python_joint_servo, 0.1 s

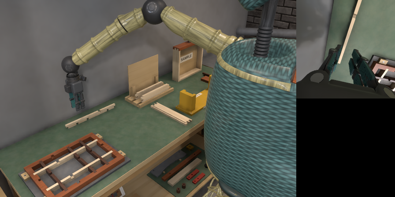R joints 114 1 33 68 -36 -57 142, 902 16 116, -1 0 -100, -96 27 1, 32. Torso joints 656. Base. Camera -78 879 876, 46 -73 -51, -85 -52 -2
arm.servo_j([1.997, 0.022, 0.570, 1.194, -0.635, -0.987, 2.474])
arm.gripper.move(0.032)
torso.move(0.656)
base.move(0.000, 0.000, 0.000)

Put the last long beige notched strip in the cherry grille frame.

arm.servo_j([1.981, 0.020, 0.559, 1.185, -0.630, -0.967, 2.490])
